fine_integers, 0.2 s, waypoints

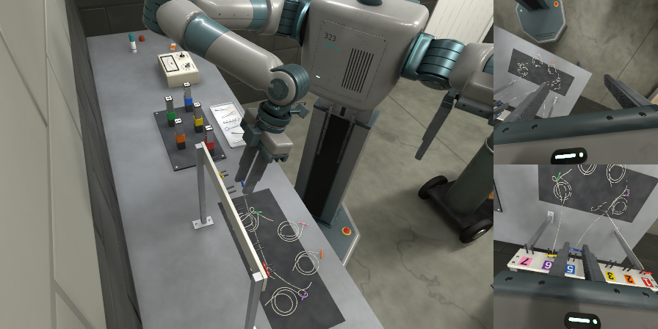R 592 -34 313, 26 -15 -95, 50 86 1, 29. L 472 340 494, 0 0 -100, 0 100 0, 128. Camera 1043 224 921, -60 -34 -72, -54 84 5
59235,-3390,31292,7425,27459,-1053,2896,47160,34005,49393,-12,-31397,48,12800

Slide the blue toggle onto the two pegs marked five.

60217,-4491,31299,7405,27494,-1106,2394,47183,34026,49379,-15,-31405,27,12800
